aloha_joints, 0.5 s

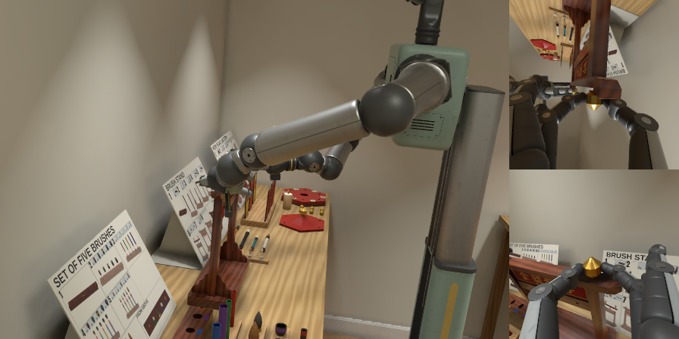R joints 29 31 -87 113 57 -28 112, 550 14 349, 92 37 -8, 37 -93 -2, 20, tips 0 -22 145, 23 84 143, 0 16 146, -23 79 145. L joints 76 75 -102 97 -17 40 -35, 550 267 351, 29 -86 -43, 95 31 1, 20, tips 0 20 145, 23 -77 145, 0 -17 146, -23 -78 145. Torso joints 928. Base. Camera 283 1555 743, 13 -96 -25, -98 -16 9
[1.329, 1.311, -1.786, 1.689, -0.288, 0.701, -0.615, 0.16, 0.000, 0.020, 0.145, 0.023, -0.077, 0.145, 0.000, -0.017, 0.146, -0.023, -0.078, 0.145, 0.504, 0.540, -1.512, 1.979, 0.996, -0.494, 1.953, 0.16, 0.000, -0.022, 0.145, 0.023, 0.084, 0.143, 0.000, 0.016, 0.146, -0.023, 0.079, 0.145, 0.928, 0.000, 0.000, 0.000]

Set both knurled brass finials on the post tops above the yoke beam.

[1.402, 1.205, -1.832, 1.537, -0.431, 0.888, -0.762, 0.04, 0.000, 0.011, 0.141, 0.023, -0.077, 0.145, 0.000, -0.003, 0.141, -0.023, -0.079, 0.145, 0.414, 0.365, -1.472, 1.907, 1.237, -0.501, 1.731, 0.04, 0.000, -0.013, 0.141, 0.023, 0.088, 0.140, 0.000, 0.002, 0.142, -0.023, 0.079, 0.145, 0.928, 0.000, 0.000, 0.000]
